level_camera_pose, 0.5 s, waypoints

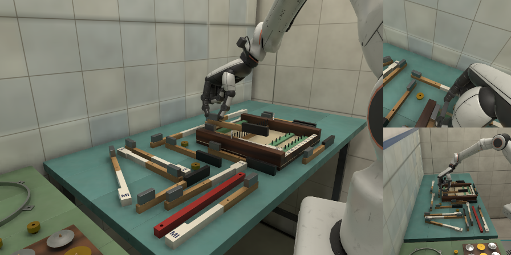R 73 243 893, -21 93 -29, -73 5 69, 20, tips 21 37 177, 21 94 178, 9 63 93, -14 59 83, -30 58 75. Base. Camera 350, 0 31 95, 100 1 0
R518561473479593471427505569020t500500500i500500500m500500500r500500500l500500500 B500500500

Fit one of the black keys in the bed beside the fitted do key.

R518561473480594471427505569005t501506499i501494499
